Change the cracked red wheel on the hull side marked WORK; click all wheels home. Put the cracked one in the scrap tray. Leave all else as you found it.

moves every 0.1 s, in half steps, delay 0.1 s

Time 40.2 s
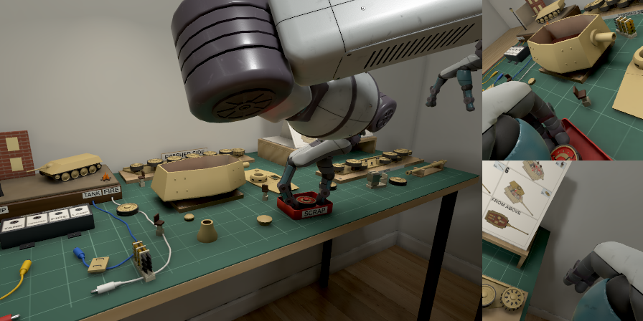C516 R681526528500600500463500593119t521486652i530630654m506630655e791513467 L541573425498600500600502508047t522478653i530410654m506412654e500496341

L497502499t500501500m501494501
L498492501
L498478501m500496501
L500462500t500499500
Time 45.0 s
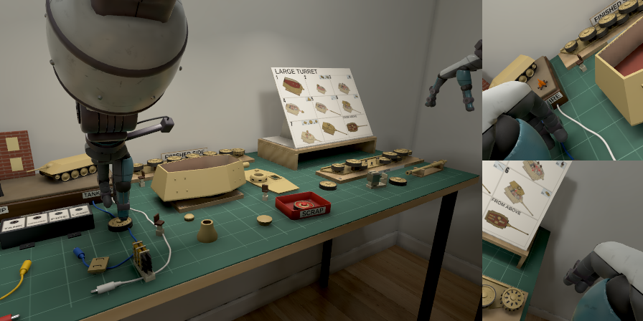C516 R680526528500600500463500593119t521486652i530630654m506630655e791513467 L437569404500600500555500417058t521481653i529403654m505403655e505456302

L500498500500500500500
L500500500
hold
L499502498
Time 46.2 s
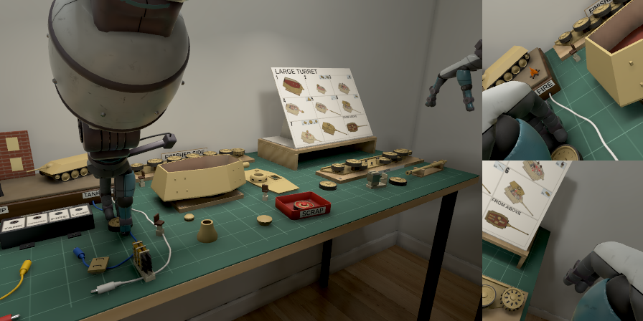C516 R680526528500600500463500593119t521486652i530630654m506630655e791513467 L438576402500600500555500416059t521482653i529403654m505403655e505458303

hold
L500506500t500498500i500502500m500502500
Lt500494500i500505500m500506500
Lt500491500i500508500m500509500
Lt500488500i500510500m500511500
Li500505500m500505500
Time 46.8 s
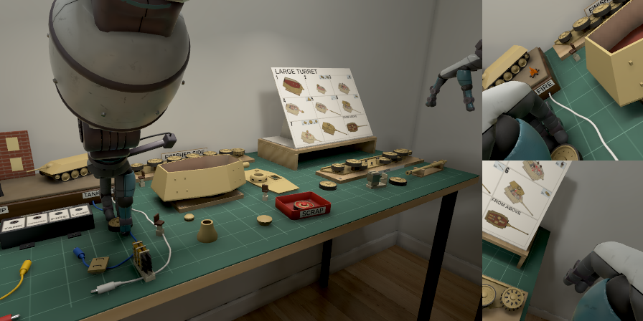C516 R681526528500600500463500593119t521486652i530630654m506630655e791513467 L439576401500600500555500416052t521480653i529408654m506408655e505458303

Lt500499500i501500500m500501500
Lt501496499i500501499m500500499
Lt501494499i500503499m500502499
L501496502
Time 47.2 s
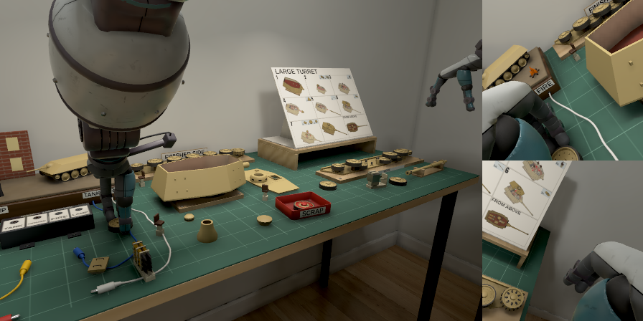C516 R681526528500600500463500593119t521486652i530630654m506630655e791513467 L438576401500600500555499416046t521478654i530411654m505412655e505458303

L501484502t501492499i500503500
L498466501i500504500m501502500
L499452498
L502426499t500494499m500503499
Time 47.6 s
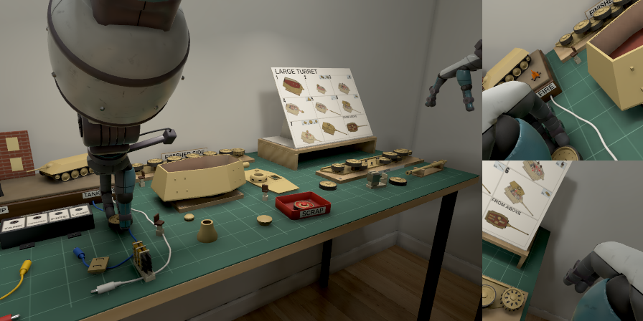C516 R680526528500600500463500593119t521486652i530630654m506630655e791513467 L438573402500600500555500416044t521476653i530412655m505412655e506456302

L508406503m500503499
L521396513
L543404525
L569428541e516470480
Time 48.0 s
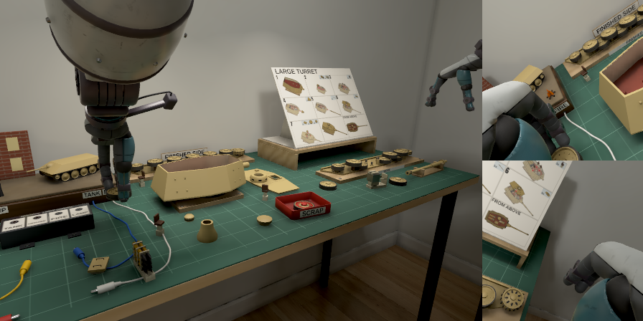C516 R680526528500600500463500593119t521486652i530630654m506630655e791513467 L440556403500600500555500416044t521476653i530412655m506413654e509448297

L587456553e509484490
L597482562
L598492563
L601500562
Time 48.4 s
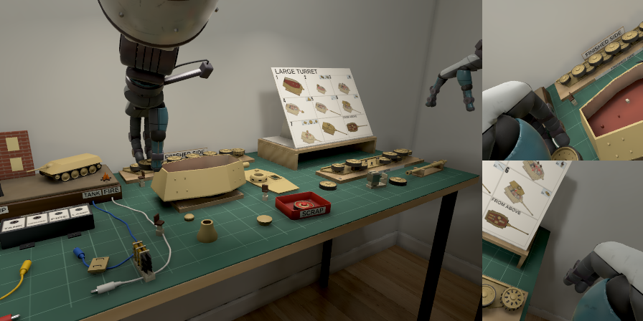C516 R681526528500600500463500593119t521486652i530630654m506630655e791513467 L457545413499600500555500416044t521476653i530412655m506413654e511443295

L601500560
L601500562
L601500562
L601502562
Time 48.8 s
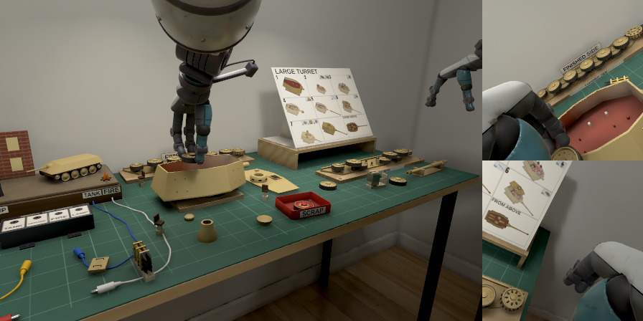C516 R680526528500600500463500593119t521486652i530630654m506630655e791513467 L477545425499600500555500416044t521476653i530412655m506413654e509447298

L599500561
L601500560
L601500562
L601502562
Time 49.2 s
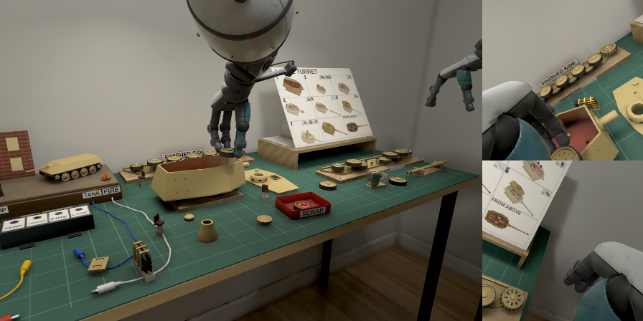C516 R680526528500600500463500593119t521486652i530630654m506630655e791513467 L498545438500600500555500416044t521476653i530412655m506413654e504457305

L601502562
L601502562
L601504562e484582582
L601508562e489580593
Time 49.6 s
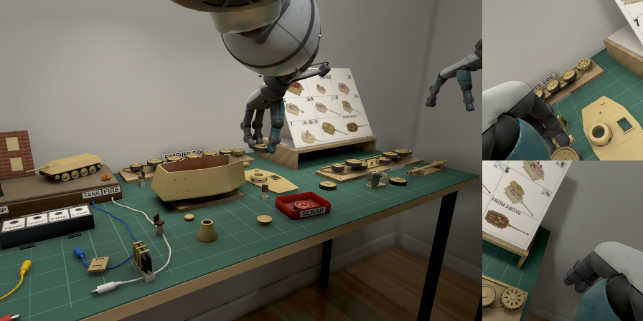C516 R680526528500600500463500593119t521486652i530630654m506630655e791513467 L519545450500600500555500416044t521476653i530412655m506413654e500473318

L601510562
L601514562
L601514560
L601514560
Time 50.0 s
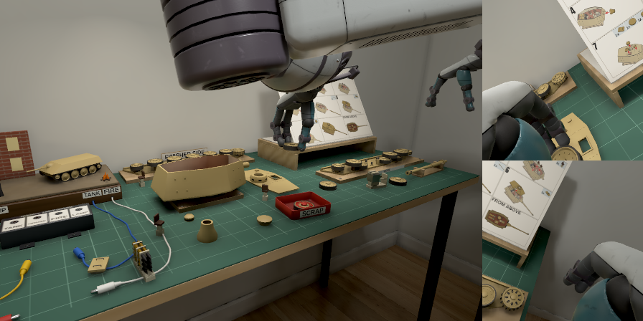C516 R680526528501600500463500593119t521486652i530630654m506630655e791513467 L539547463500600500555500416044t521476653i530412655m506413654e499491339

L601516560e524574616
L601516560e529566618
L601514560e538562618
L601516560e546562615
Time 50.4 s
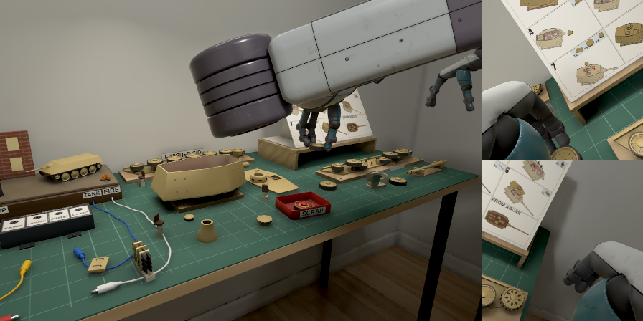C516 R680526528501600500463500593119t521486652i530630654m506630655e791513467 L560550475500600500555500416044t521476653i530412655m506413654e504506362

L600514563e553556612
L601516560e559550610
L601514560e562544607
L601516560e566540602
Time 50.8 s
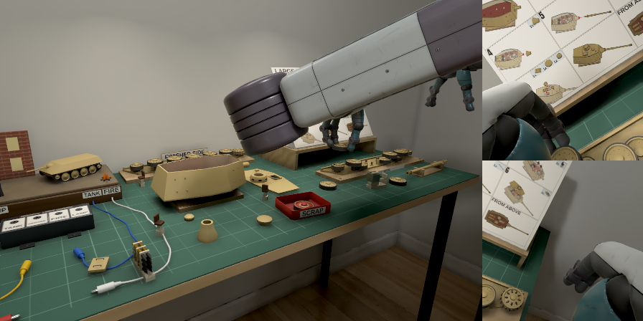C516 R680526528501600500463500593119t521486652i530630654m506630655e791513467 L580553488500600500555500416044t521476653i530412655m506413654e514518386

L601516560e571536598
L597520557e572530589
L591528553e571528577
L571540542
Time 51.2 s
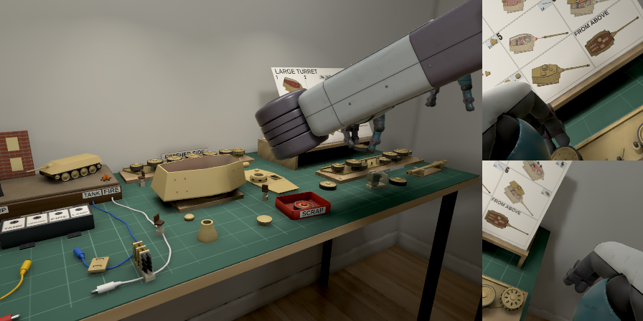C516 R680526528501600500463500593119t521486652i530630654m506630655e791513467 L601557500500600500555500416044t521476653i530412655m506413654e529526406

L546548527
L520546511
L504534505
L498520501
